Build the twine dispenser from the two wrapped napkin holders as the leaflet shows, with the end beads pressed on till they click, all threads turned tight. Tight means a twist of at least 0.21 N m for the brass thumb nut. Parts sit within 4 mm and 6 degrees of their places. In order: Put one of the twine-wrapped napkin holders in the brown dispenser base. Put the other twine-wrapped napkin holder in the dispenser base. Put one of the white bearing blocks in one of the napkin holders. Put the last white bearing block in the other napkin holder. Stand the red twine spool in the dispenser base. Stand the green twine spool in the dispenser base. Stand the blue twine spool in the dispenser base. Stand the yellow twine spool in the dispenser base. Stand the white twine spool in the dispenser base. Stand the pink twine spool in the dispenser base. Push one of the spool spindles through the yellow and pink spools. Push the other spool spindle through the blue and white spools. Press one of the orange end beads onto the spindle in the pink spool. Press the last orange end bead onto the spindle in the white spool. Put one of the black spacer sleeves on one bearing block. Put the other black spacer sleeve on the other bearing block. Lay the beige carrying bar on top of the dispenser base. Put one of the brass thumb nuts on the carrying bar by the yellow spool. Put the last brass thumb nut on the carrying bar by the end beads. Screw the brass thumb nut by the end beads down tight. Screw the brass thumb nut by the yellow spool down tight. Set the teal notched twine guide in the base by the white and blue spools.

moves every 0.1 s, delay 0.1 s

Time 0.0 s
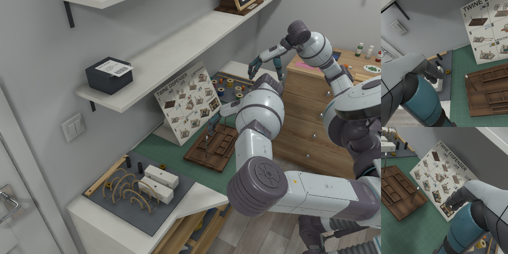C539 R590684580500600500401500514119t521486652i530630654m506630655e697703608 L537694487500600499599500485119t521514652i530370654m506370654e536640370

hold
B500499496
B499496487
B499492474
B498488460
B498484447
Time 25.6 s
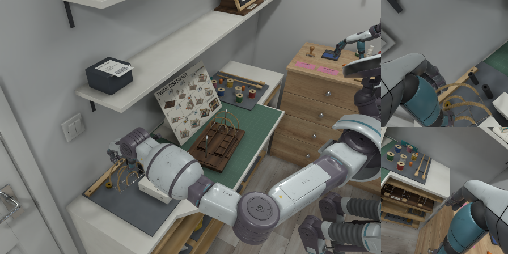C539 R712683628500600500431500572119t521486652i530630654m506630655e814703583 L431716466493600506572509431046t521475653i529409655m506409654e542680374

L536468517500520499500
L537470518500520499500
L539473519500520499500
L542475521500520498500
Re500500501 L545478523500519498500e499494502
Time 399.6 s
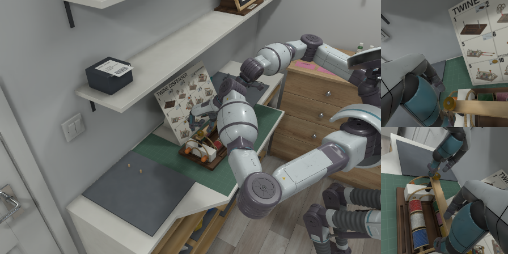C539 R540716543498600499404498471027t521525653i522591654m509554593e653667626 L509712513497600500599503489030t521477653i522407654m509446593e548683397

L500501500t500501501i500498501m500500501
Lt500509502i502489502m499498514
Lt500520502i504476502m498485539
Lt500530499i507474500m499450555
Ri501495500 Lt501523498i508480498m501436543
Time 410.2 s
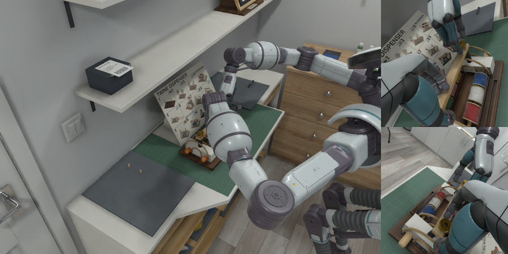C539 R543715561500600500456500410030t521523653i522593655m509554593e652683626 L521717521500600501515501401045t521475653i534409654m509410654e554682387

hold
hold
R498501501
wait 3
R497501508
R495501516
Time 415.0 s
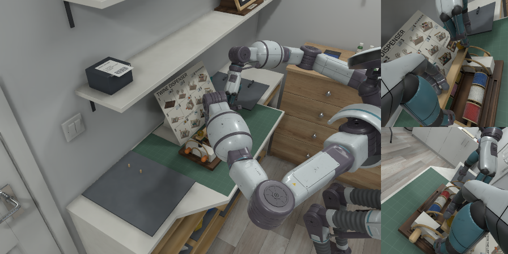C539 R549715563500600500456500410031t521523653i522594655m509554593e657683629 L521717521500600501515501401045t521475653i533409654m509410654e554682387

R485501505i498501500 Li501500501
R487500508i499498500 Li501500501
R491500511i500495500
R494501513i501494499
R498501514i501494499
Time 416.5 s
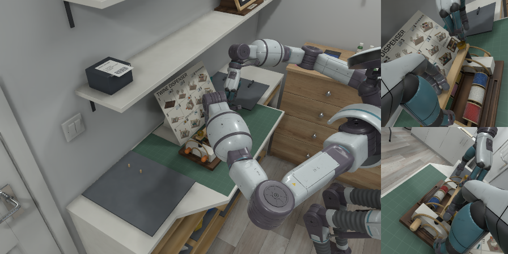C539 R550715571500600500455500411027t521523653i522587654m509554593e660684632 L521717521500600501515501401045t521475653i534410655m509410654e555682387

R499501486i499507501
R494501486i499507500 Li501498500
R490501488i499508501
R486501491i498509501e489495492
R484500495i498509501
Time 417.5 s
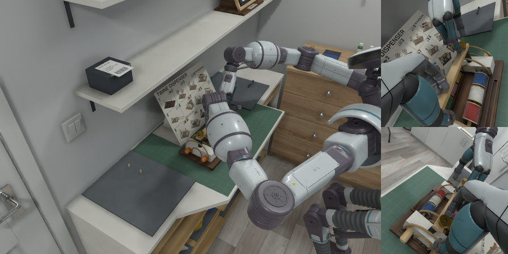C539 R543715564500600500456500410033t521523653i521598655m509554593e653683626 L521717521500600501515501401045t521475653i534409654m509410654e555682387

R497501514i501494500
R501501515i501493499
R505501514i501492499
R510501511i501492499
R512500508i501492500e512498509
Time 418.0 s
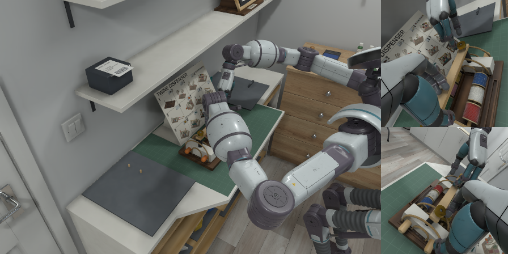C539 R542715570500600500455500411032t521523653i521597655m509554593e654684627 L521717521500600501515501401045t521475653i534409655m509410654e555681387

R510500503i501492500 Li500499500
hold
Ri500499500
R499502500i500502500
Ri499504500 Li501499501
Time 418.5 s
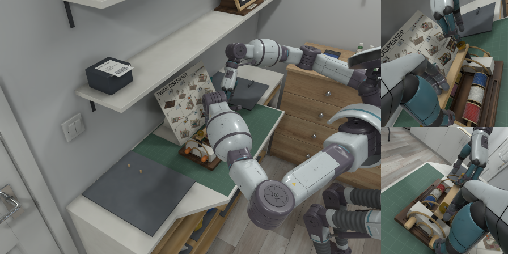C539 R545714573500600500455500411027t521523653i522587654m509554593e657683630 L521717521500600501515501401045t521475653i533409654m509410654e554682387

R502502500i499505500
R507502498i499506500
R511501496i499506501
R512501492i499507501
R510501489i499507501
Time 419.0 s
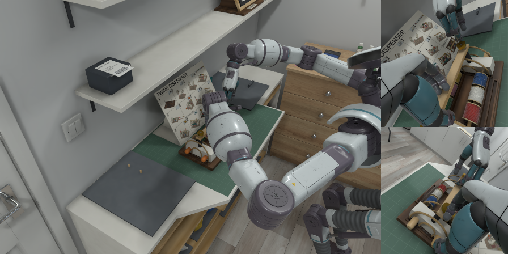C539 R548714573500600500455500411028t521523653i522589654m509554593e659684631 L521717521500600501515501401044t521475653i534410655m509410654e554682387

R506501486i499507500
R501501485i499508500
R497501485
R493501486i498510501
R489501488i498511501e490495493
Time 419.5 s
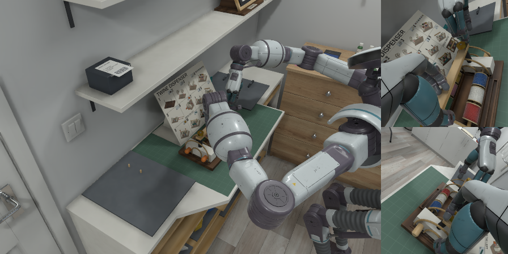C539 R551714567500600500456500410028t521523653i523589654m509554593e660684631 L521717521500600501515501401045t521475653i533410655m509410654e555682387

R485501492
R483501496i498506500 Li501499500
R484501501i498502500
R486501504i500496500
R488500509i501494500
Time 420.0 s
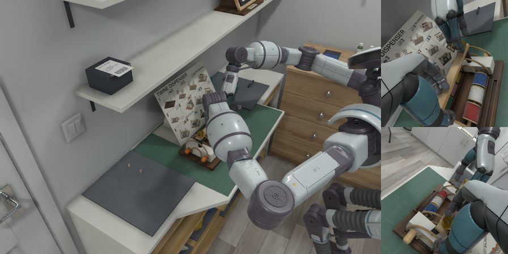C539 R545715563500600500456500410034t521523653i521600655m509554593e654683627 L521717521500600501515501401045t521475653i534409654m509410654e555682387

R491500511i501494500
R495500513i501494499
R499501514i501494499
R503501515i501493499 Lm499499501
R507501514i501492499
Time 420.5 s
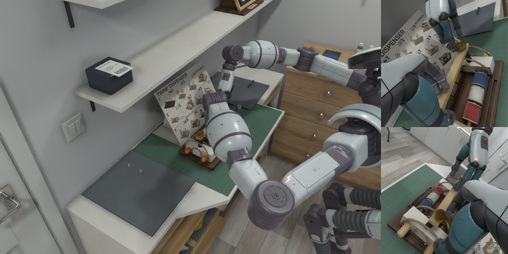C539 R541715568500600500455500411033t521523653i521598655m509554593e653684626 L521717521500600501515501401045t521475653i534409654m509410654e555682387

R511501511i501491499e512498509 Li500500501
R514501507i501492500
R515500501
R514501497
R511501494i500501500
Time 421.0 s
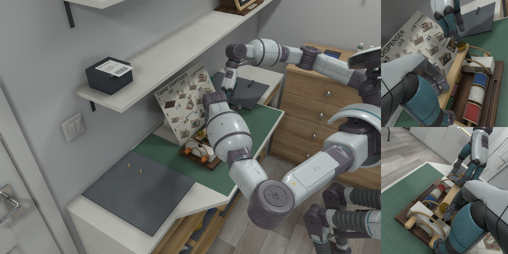C539 R546714573500600500455500411028t521523653i522588654m509554593e658684630 L521717521500600501515501401044t521475653i533410655m508410655e555682387

R509501491i499504500 Lm501499500
R506501489i499505500
R503501487i499507501
R498501486i499507501
R494501485i499509501
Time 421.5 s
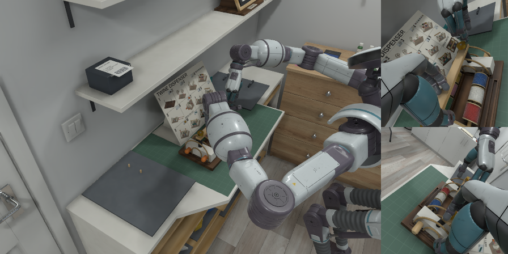C539 R551714568500600500455500411027t521523653i522587654m509554593e660684632 L521717521500600501515501401045t521475653i533410655m509409655e555682387

R489501487i498511501e490496493
R486501491
R484501496i498508500
R483501501i498504500
R485501505i498501500 Li501499500m500500499
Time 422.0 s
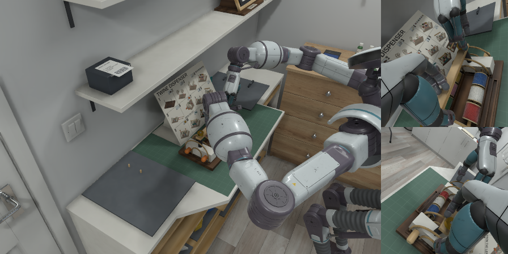C539 R547715563500600500456500410032t521523653i522598655m509554593e656683629 L521717521500600501515501401045t521475653i533409655m509408655e555682387

R487501507i500497500
R490501510i501495500
R493500513i501493499 Lm500500501
R498501514i501494499
R502501515i501494499 Li501500501m500501500
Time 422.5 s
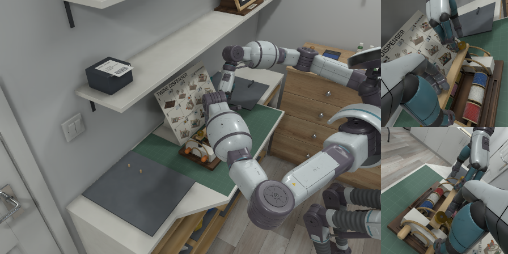C539 R541715566500600500455500410032t521523653i521597655m509554593e652684626 L521717521500600501515501401045t521475653i534409654m509408654e555682387

R506501513i501493500e509497507
R510500511i501492500
R514500507i501492500
R516501503i501493499
R515502498
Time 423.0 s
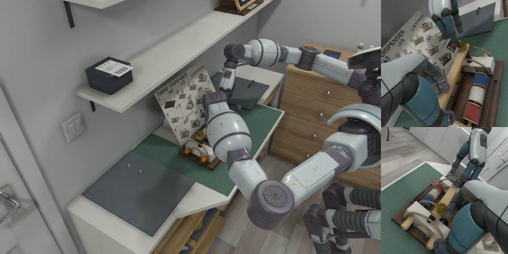C539 R544714572500600500455500411029t521523653i522591655m509554593e657683629 L521717521500600501515501401045t521475653i534410655m509409654e554682387

R513501494i500501500 Li500498500
R510501491i499503501
R507500490i499505501
R503501487i499506501
R499501486i499506500
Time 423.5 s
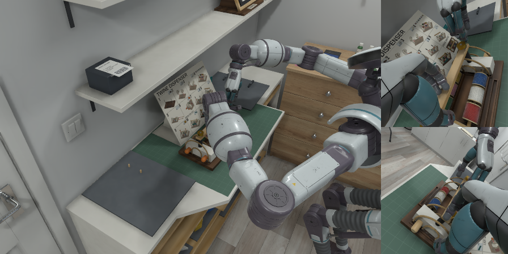C539 R551715570500600500455500411028t521523653i522589654m509554593e661684632 L521717521500600501515501401045t521475653i533409654m509409654e555682387

R494501485i499508500 Li501499501
R490501487i498510501e489494493
R486501491i498510501e488494492
R484500495 Li501499501
R483501500i498505500
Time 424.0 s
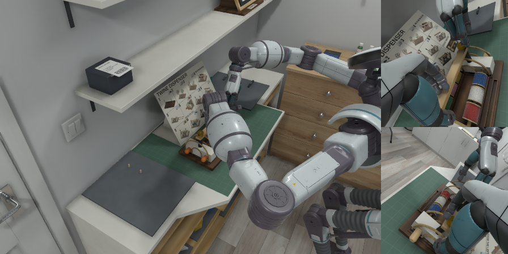C539 R549714563500600500456500410030t521523653i522594655m509554593e657683630 L521717521500600501515501401045t521475653i534409655m509409654e554682387

R484501504
R487501507i499499499
R490501510i500496499
R493501509i501494500
R496501506i501493500
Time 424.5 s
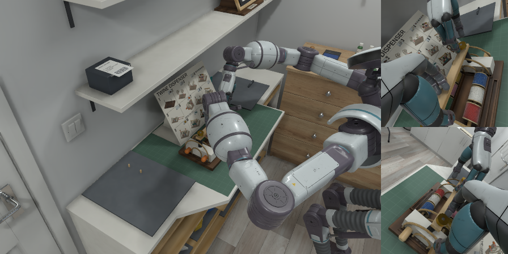C539 R542715565500600500455500410033t521523653i521599655m509554593e653683626 L521717521500600501515501401045t521475653i534409655m509409654e554682387

Ri501494500
Ri501494500
Ri501493500 Li500499500
R500501502i501493499
R501501506
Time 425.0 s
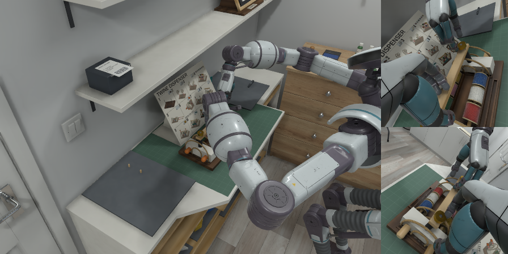C539 R541715566500600500455500411031t521523653i521595655m509554593e652683626 L521717521500600501515501401045t521475653i534409655m509409654e555682387

R502501512i501493499
R505500514i501492499
R508500513
R512500510i501491499
R514501506e512498509
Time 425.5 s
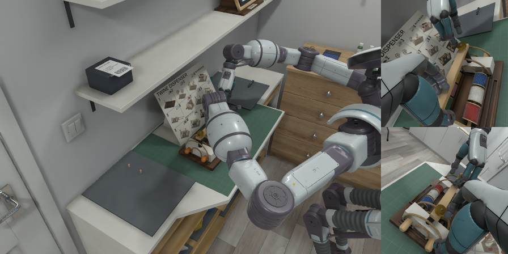C539 R543715572500600500455500411029t521523653i522591654m509554593e654684628 L521717521500600501515501401045t521475653i534410654m509409654e555682387

R515501501i500497500
R513501497i500501501
R511501494i499505501
R509501491
R506501488i499506500 Li501499501
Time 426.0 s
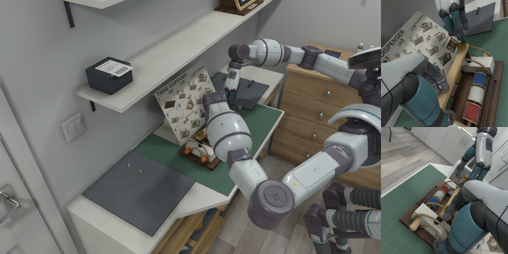C539 R550715571500600500455500411028t521523653i522589655m509554593e660684632 L521717521500600501515501401045t521475653i533409654m509409654e555682387

R502501487i499505500
R502500486i499506500
R502500487i499509501
R502500492i499508501
Ri500501500
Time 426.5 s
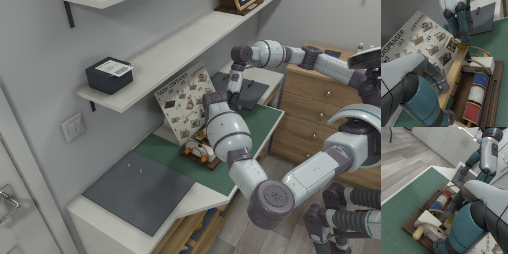C539 R552714565500600500455500410031t521523653i521596655m509554593e660684632 L521717521500600501515501401045t521475653i534409655m509409654e554682387

R500501501i500497500
hold
R499501500
R498497500
R498490500e498491499 Li501499500
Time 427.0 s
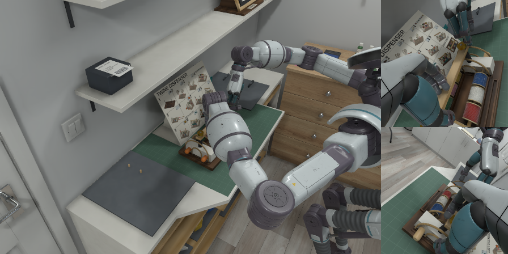C539 R552715564500600500455500410030t521523653i521594655m509554593e660684632 L521717521500600501515501401045t521475653i534409655m509409654e555682387

R496487499
R491490496
R486497494499500500500
R483500493498500501500
R483502493
